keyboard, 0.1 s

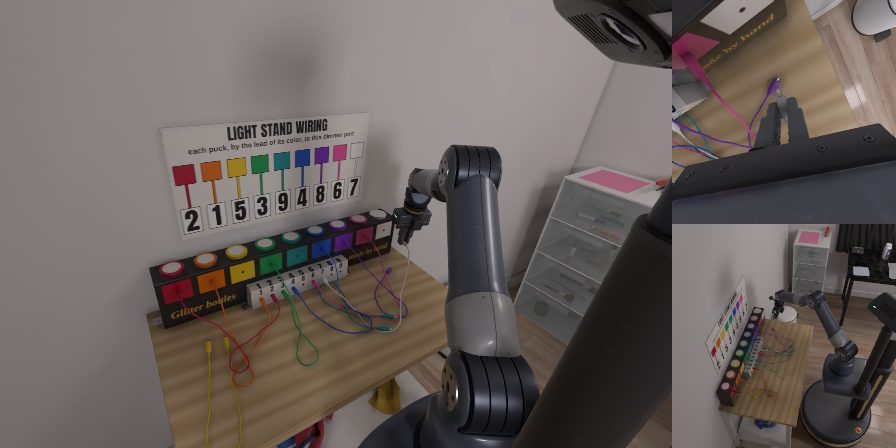R 251 576 947, -7 98 17, 95 1 32, 11. Base. Camera 712, 3 49 87, 100 -5 0

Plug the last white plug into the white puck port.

> a7 f3 w18 q4 x11
